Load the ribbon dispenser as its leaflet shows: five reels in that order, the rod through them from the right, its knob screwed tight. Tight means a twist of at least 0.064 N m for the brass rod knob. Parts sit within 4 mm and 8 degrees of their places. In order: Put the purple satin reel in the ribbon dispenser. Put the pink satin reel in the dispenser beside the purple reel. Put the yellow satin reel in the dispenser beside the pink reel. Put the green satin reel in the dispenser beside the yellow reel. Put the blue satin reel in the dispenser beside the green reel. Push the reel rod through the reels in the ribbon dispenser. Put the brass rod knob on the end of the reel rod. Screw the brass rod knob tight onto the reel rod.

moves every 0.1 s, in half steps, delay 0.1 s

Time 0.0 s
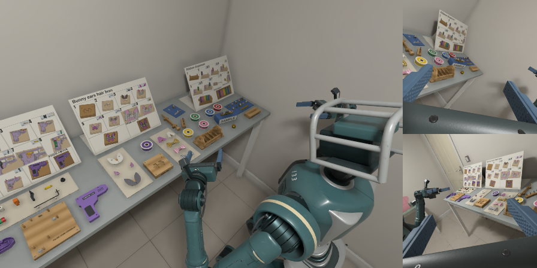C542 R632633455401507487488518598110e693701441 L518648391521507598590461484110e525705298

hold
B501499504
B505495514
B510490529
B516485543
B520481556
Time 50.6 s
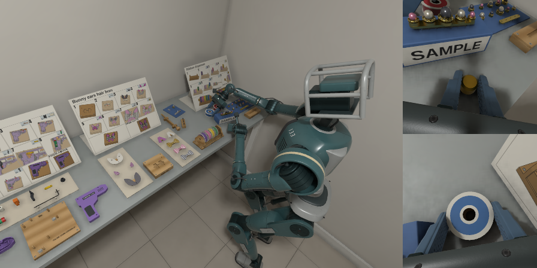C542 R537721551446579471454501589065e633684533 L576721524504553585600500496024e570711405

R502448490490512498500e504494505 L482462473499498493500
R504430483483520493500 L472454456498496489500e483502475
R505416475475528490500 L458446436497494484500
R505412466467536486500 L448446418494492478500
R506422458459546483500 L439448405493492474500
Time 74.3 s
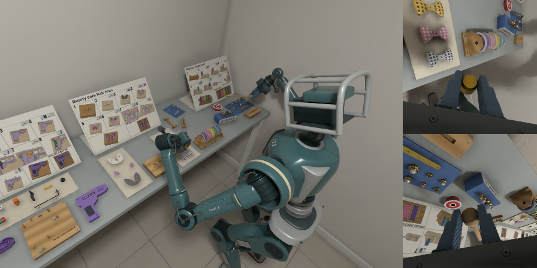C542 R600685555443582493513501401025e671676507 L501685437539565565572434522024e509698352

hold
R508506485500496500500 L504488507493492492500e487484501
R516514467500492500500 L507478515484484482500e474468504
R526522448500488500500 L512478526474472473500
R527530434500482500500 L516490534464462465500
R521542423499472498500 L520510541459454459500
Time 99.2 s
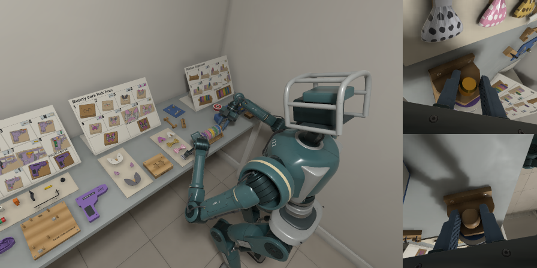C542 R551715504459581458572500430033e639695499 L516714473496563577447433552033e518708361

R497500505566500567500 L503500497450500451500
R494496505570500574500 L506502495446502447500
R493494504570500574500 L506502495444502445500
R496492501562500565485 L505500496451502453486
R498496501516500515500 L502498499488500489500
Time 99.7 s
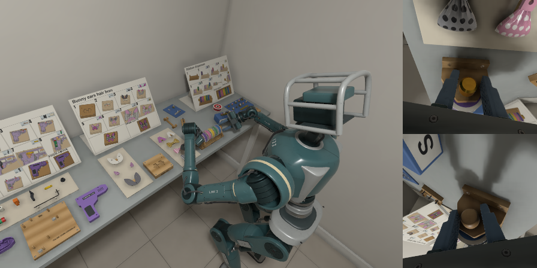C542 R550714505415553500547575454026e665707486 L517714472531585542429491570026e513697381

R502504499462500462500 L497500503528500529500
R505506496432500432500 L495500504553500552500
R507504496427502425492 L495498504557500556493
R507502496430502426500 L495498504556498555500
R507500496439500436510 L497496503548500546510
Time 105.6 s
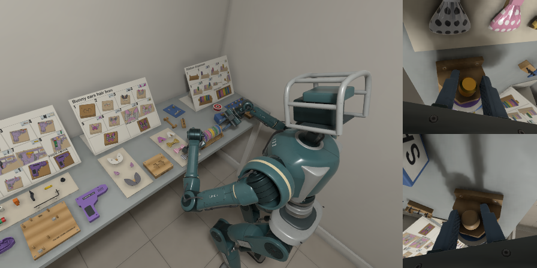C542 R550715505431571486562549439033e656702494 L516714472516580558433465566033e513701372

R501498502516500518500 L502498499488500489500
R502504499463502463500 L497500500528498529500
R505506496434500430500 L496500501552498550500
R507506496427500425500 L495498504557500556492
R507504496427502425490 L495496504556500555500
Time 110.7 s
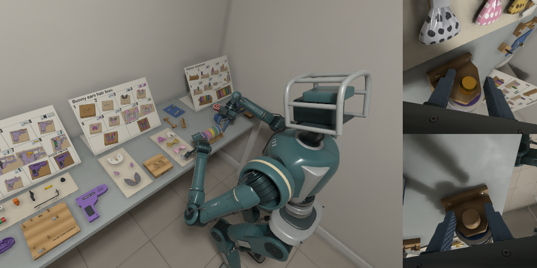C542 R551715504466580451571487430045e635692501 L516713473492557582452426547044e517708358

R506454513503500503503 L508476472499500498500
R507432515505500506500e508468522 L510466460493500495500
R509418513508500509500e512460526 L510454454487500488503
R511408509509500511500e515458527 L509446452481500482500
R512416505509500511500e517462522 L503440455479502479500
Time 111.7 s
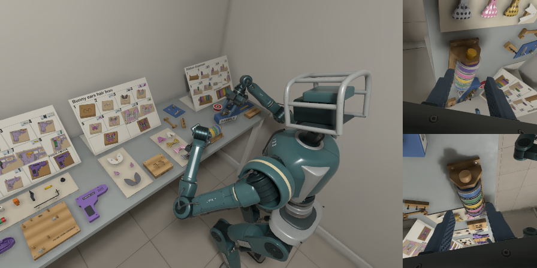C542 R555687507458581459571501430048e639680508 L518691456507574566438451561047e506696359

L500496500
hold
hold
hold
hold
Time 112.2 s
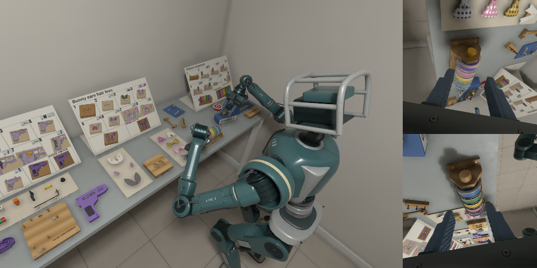C542 R555687507458581459571501430048e639680508 L518690455507575566438452562047e506695360

hold
hold
hold
hold
hold
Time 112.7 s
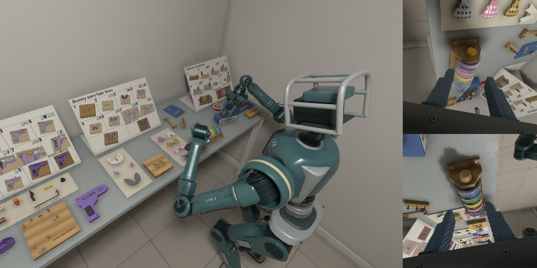C542 R555687507458581459571501430048e639680508 L518690455507575566438452562047e506695360

done
